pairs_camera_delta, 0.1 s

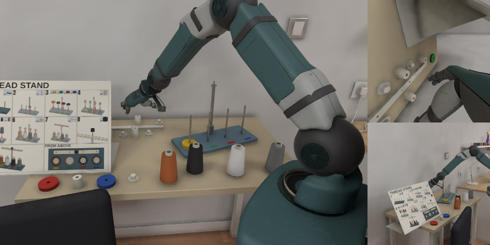R -170 -57 1043, 9 29 95, -99 12 6, 96, tips 15 -12 123, 24 106 124, 6 106 126. Base. Camera 1309, 3 -90 -44

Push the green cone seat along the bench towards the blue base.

position x=-24 y=-8 z=+15 rotation rx=+5.9 ry=-3.9 rz=-7.6 thumb thumb_x=+0 thumb_y=+0 thumb_z=+0 index index_x=+0 index_y=+0 index_z=+0 middle middle_x=+0 middle_y=+0 middle_z=+0 | base forward=+0 left=+0 turn_left=+0.0
